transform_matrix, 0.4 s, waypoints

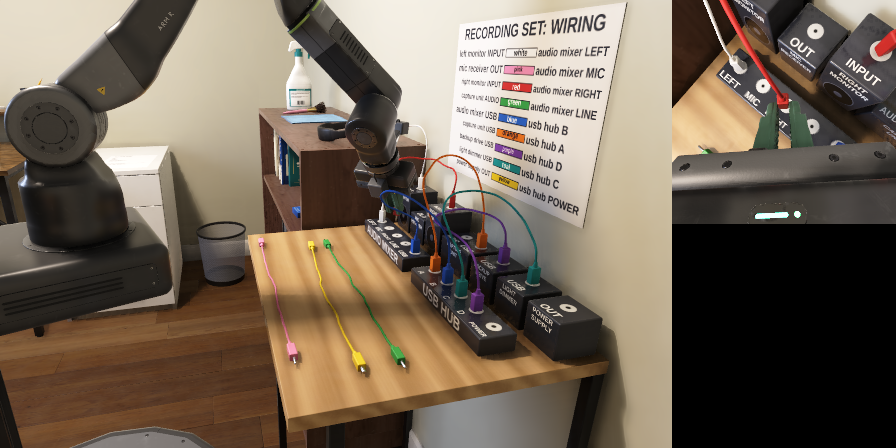R 630 -126 860, 50 26 -83, 43 -90 -1, 11. Base. Camera 19 -835 1153, 52 79 -34, 84 -55 0
matrix: 0.748 0.433 0.503 0.630 0.350 -0.901 0.256 -0.126 0.564 -0.015 -0.825 0.860; gripper: 0.011
base: 0.000 0.000 0.000

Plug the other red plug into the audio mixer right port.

matrix: 0.727 0.442 0.526 0.635 0.354 -0.897 0.264 -0.127 0.588 -0.005 -0.809 0.831; gripper: 0.000
